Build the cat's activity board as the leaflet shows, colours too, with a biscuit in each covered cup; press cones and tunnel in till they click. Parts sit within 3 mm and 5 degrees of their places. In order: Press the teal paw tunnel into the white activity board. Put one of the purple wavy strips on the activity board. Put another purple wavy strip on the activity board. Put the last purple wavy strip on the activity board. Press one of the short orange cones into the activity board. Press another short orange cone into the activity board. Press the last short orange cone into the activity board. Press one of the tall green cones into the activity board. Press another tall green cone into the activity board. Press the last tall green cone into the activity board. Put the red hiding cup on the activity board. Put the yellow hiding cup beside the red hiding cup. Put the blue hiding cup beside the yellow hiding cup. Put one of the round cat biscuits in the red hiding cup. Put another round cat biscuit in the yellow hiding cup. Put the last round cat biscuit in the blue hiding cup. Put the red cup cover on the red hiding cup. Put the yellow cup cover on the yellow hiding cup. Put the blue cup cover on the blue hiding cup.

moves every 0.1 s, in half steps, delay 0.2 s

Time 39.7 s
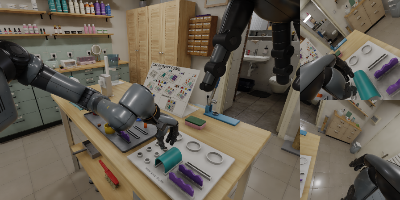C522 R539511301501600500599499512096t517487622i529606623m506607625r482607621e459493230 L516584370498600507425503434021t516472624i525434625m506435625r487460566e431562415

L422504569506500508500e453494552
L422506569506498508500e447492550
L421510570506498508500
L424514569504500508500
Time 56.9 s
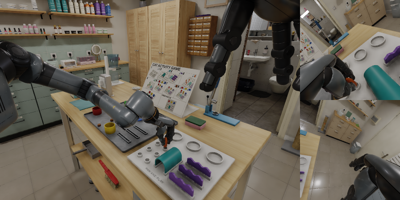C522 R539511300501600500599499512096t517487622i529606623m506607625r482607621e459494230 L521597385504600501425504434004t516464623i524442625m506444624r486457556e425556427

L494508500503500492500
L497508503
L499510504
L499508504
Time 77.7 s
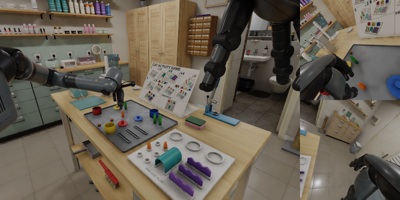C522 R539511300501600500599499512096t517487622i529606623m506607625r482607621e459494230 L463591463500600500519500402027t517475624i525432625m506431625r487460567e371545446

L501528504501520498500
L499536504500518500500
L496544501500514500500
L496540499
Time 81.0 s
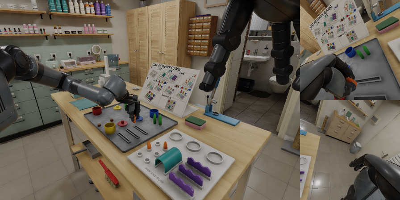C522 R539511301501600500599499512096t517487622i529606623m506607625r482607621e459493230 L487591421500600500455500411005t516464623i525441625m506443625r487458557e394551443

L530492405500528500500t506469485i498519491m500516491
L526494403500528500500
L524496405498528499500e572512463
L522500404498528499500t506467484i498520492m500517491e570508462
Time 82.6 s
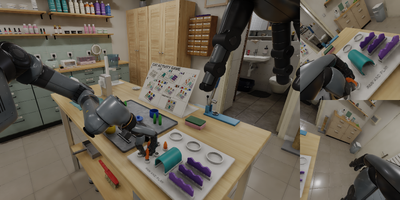C522 R539511300501600500599499512096t517487622i529606623m506607625r482607621e459494230 L503597369500600499415500448004t516463623i525441625m506444624r486457557e420561427

L492508497503500491500
L492506497503500491500
L496508499
L497510501
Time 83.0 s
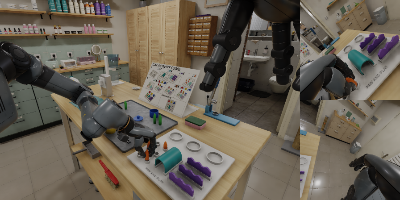C522 R539511300501600500599499512096t517487622i529606623m506607625r482607621e459494230 L502598368507600501415506448004t516463623i525441625m506444624r486457557e418562427

L499510504
L499508504
L497506501
L497506501
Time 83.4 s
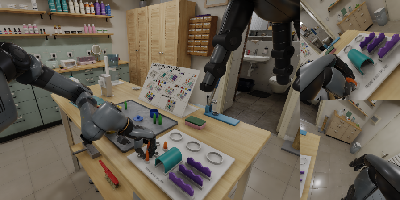C522 R539511300501600500599499512096t517487622i529606623m506607625r482607621e459494230 L502600369507600502415507448004t516463623i525441625m506444624r486457557e418562427

L497506501
L496506499
hold
hold
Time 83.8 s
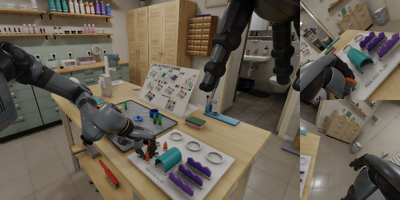C522 R539511300501600500599499512096t517487622i529606623m506607625r482607621e459494230 L502601369507600502415507448004t516463623i525441625m506444624r486457557e417562427

R496500501
hold
R496500499 L498504499
L496512499t508463480i498524489m500520488
L496522499
L496530499
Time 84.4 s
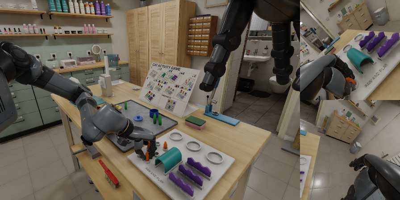C522 R539511301501600500599499512096t517487622i529606623m506607625r482607621e459494230 L502602369507600502415507448004t516463623i525441625m506444624r486457557e417562427

L496536501
L496536501t506461478i498522490m500519489
L496534499
L496524499
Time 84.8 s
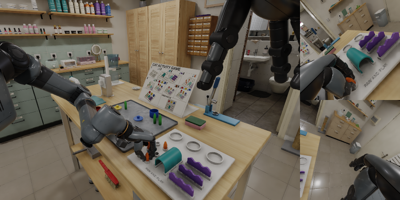C522 R538511300501600500599499512096t517487622i529606623m506607625r482607621e459494230 L502602369509600502415509448004t517463623i525441625m506444624r486457557e417563427

L497512501
L497504501e516492495
L497498501
L498496499
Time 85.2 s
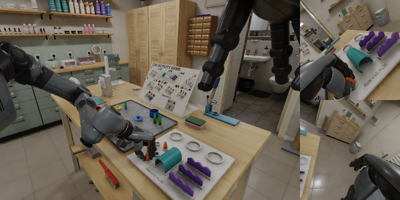C522 R539511300501600500599499512096t517487622i529606623m506607625r482607621e459494230 L502602369508600502415507448004t516463622i525440625m506444624r486457557e417562427

hold
L497498501
hold
Lt505470486i499517493m500515492
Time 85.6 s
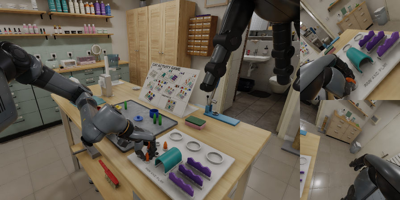C522 R540511300501600500599499512096t517487622i529606623m506607625r482607621e459493230 L502602369507600502415507448004t516463623i525440625m506444624r486457557e417562427

R496500501 Lt501489496i500506498m500505497
Lt500501500i500499500m500499500
Lt500501500i500499500
L496498501t500501500i500498500m500498500
Lt500501500i500498500m500497500
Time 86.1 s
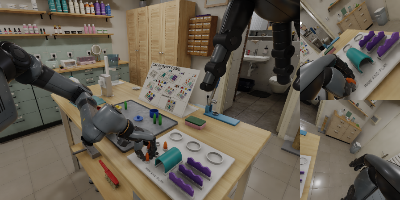C522 R540511301501600500599499512096t517487622i529606623m506607625r482607621e459493230 L502602369507600502415507448009t517466623i525439625m506442625r486457557e417562427

Lt500504500i500495500m500493500r500501501
Lt500507500i501494500m500493500r500501505
R495502496 L497502497t500506500i500496500r500501505
Lt500503500i500500499r500501505
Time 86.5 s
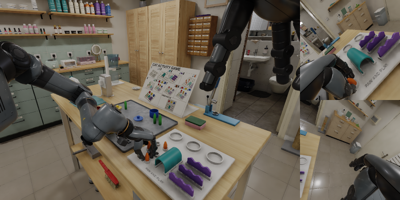C522 R539511301501600500599499512096t517487622i529606623m506607625r482607621e459493230 L502601369507600502415507448018t516470623i525434625m506436625r487458558e417562427

Lr500501505
L498490499i500501500r500501505
L498474499
L497454501500498500500
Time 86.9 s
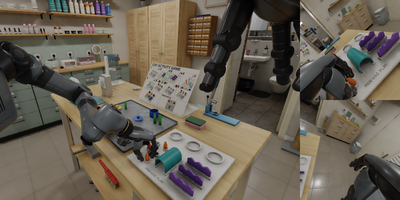C522 R539511300501600500599499512096t517487622i529606623m506607625r482607621e459493230 L502600369507600502415507448022t516473623i525434624m506434625r487460565e418562427

L498442506500496500500t500502500i500498500m500497500
L503434528502488501500e529478501
L509436556501478503500
L514454577499476504500
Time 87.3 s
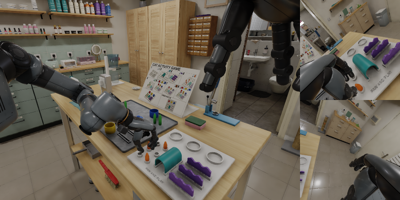C522 R539511300501600500599499512096t517487622i529606623m506607625r482607621e459494230 L503588372507600502418507444025t516474623i525432625m506432625r487460567e420559428

L516472590499474504500
L517486599501474503500
R496500501 L517494601501474503500e501478515
L517498599499474502500e504478514
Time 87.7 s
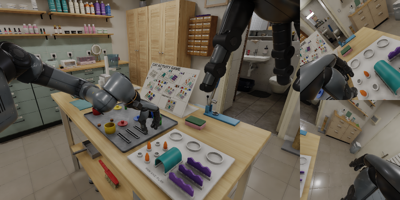C522 R539511300501600500599499512096t517487622i529606623m506607625r482607621e459494230 L507580391504600502430504429027t516475623i525432625m506431625r487460567e418555433

R496500499 L517502599499474502500e506484506
L516508596499474502500e510488501
L517512601500474500500
L516516596500476500500
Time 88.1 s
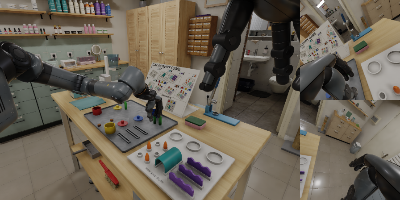C522 R539511301501600500599499512096t517487622i529606623m506607625r482607621e459493230 L511580413502600501445502416027t516475623i525432625m506431625r487460567e415551437

L514518596499476502500
L512520582499478502500
L510522565500482500500
L506522544500486500500
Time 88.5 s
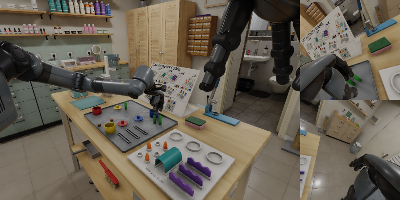C522 R539511301501600500599499512096t517487622i529606623m506607625r482607621e459493230 L515584433500600500461500408027t516475623i525432625m506431625r487460567e414550438

L502518526500490500500
L499512510
hold
hold
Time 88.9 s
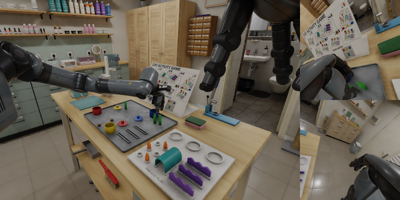C522 R539511301501600500599499512096t517487622i529606623m506607625r482607621e459493230 L517588440499600500468500405027t516475623i525432625m506431625r487460567e415550437

L494500498
L496502499
L500512500e528498486
L503526499e531502483
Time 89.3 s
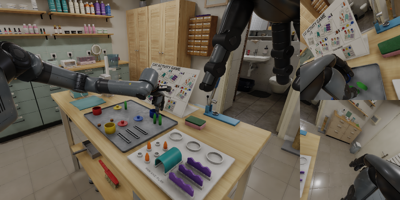C522 R539511300501600500599499512096t517487622i529606623m506607625r482607621e459493230 L517588440500600500468500405027t516475623i525432625m506431625r487460567e415551437

L503542499e531510477
L503554499
L498548499
L496534499
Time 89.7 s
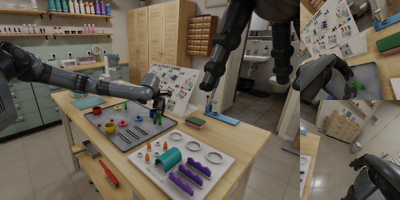C522 R539511301501600500599499512096t517487622i529606623m506607625r482607621e459493230 L518596440499600500468500405027t516475623i525432625m506431625r487460567e416552436

L496518499
hold
hold
Lt501497500i500503500m500503500
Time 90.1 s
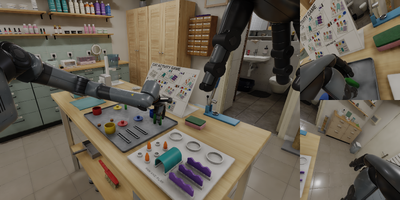C522 R539511300501600500599499512096t517487622i529606623m506607625r482607621e459494230 L519601440500600500468500405027t516475623i525432625m506431625r487460567e416554435

Lt501495500i499505500m500505500
Li499505500m500505500
Lt500496500i499506500m500505500
Lt500497500i499506500m500505500
Lt500497500i499506500m500505500
Lt500497501i499506500m500505500
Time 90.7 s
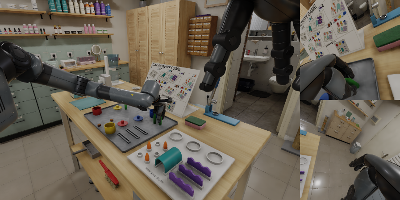C522 R539511301501600500599499512096t517487622i529606623m506607625r482607621e459494230 L519601440500600500468500405015t517470623i525438625m506437625r487460567e416554435

Lt500501500i500501499m500505499
Lm500505500
Li500500499m500505500
Lt501491498i500504499m500502499
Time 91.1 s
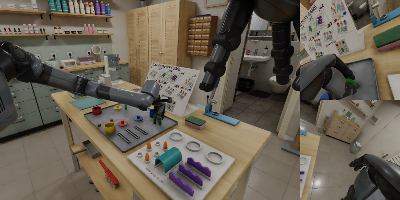C522 R539511300501600500599499512096t517487622i529606623m506607625r482607621e459494230 L519601440500600500468500405010t517470624i524442625m506443624r487460567e416554435

Lt502475492i499512496m500508495r500500498
Lt504464484i499517493m500513491r500500497
Lt503470487i499516493m500513492
L494500498t504472488i499517493r500500497
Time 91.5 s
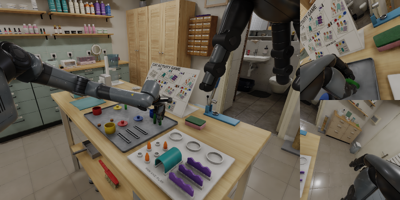C522 R539511301501600500599499512096t517487622i529606623m506607625r482607621e459494230 L519601440500600500468500405006t517467623i524442624m506445624r487460566e416554435

L495490496501502498500m500514492r500500497
L494476492501506498500
L494466475500512500500r500500497
L492464455500518500500
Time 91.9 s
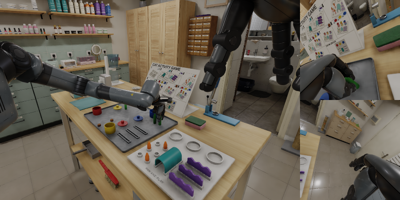C522 R539511301501600500599499512096t517487622i529606623m506607625r482607621e459494230 L518599440500600501467501406005t516465623i524442625m506444624r487460562e415553436

L489464433500522500500
L487470415500526500500r500499497e525498487
L487480407497528501500t505471487i499518492m500515491e529500484
L488488403497528501500t505467484i498520491m500517490e532506479
